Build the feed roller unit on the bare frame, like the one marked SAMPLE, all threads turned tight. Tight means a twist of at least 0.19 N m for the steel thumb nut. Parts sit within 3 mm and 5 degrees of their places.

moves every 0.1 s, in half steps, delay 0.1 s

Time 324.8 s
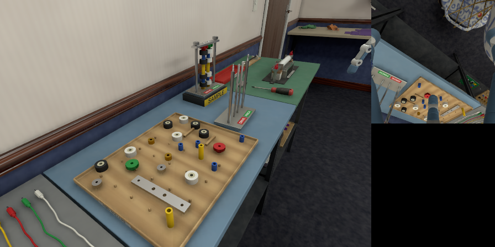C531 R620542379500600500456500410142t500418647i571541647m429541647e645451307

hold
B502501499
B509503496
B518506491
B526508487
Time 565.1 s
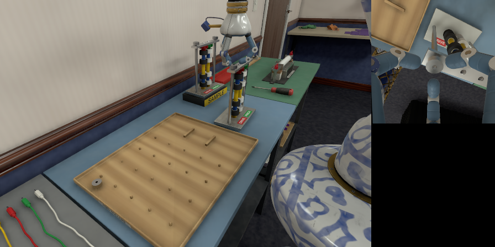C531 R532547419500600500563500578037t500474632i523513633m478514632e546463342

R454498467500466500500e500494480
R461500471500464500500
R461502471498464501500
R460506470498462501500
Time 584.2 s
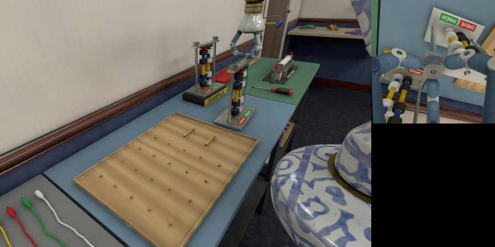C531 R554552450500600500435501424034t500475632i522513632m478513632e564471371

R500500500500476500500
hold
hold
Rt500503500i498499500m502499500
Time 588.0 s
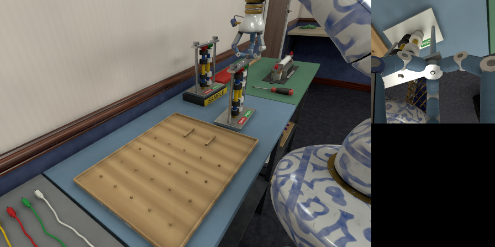C531 R554552450500600501600500496020t500481632i515509632m484509631e542482369

R501500502500602500500
R501500502499604498500
R501500502499604498500
R501500502500598500500e481522504
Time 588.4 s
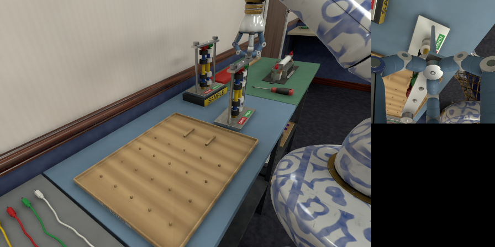C531 R554552450500600500576500435020t500481632i515509632m484509632e537486370

R502500499500574500500
R503500500500548500500
R501500502500524500500
hold
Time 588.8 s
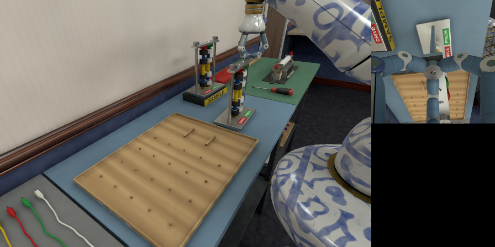C531 R554552450500600501527501404020t500482631i515509632m484509632e534489370

hold
R500500500500496500500t500504498i494497496m506497497
R500500500500492500500t500501499i498499499m502499499
R502500499500482500500t500499500i501500500m499500500
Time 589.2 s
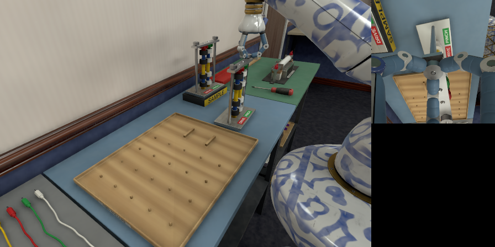C531 R554552450500600501526501403020t500482631i515509632m484509632e534490370

R503500500500468500500t500498500i501500500m499501500
R501500502500438500500t500498500i502501500m499501500
R500500500500408500500t500498500i502501500m499502500
R500500500500394500500t500496500i505503500m497503500e516482498
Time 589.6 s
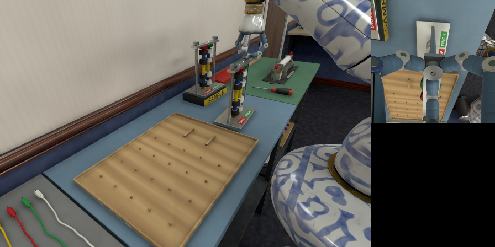C531 R554552450500600500551500414024t500480632i516510632m481510632e536488370

R500500500500392500500m496503500
R500498500500392500500t500497500i504502500m497502500
R502498499500392500500t500498501
R500500500500392500500e519484499
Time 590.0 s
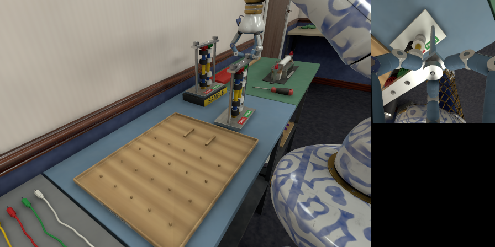C531 R554552450501600500597499477033t500476632i521513632m478513632e540483369

R497500500498392501500
R500498500498392501500
R502498499501392502500
R500500500501394502500e518486497
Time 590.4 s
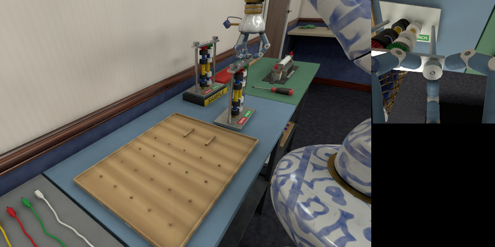C531 R554552450500600500578500563035t500474633i522513632m478513632e545480369

R499500498500392500500
R500500500500392500500
R500498500500392500500
R500498500500394500500
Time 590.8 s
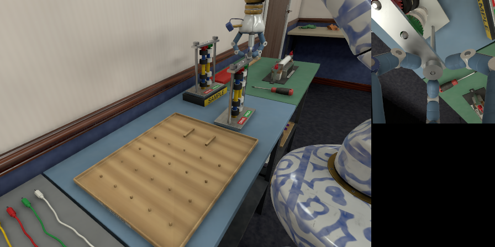C531 R554552450500600501508499600035t500474633i522513632m478513632e549476369

R500498500500392500500
R500500500500392500500
R500500500500394500500e517494503
R500500500500392500500
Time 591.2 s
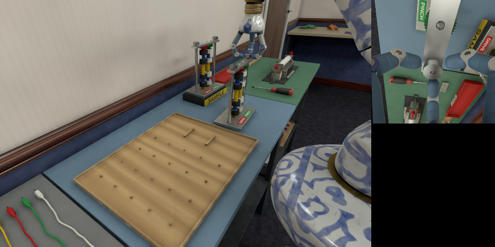C531 R554552450500600501434500575035t500474633i522513632m478513632e555474369

R500498500500392500500
R500498500500392500500
R500500500500392500500
R500500500500394500500
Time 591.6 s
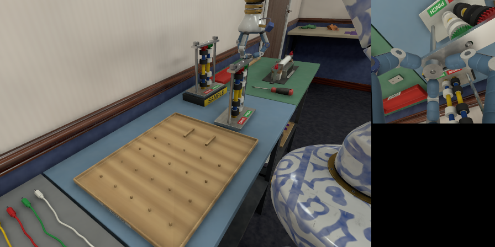C531 R554552450500600501401500513035t500474633i522513632m478513632e559472370

R500498500500392500500
R500498500500392500500e514496502
R500500500500398500500
R499500498500422500500
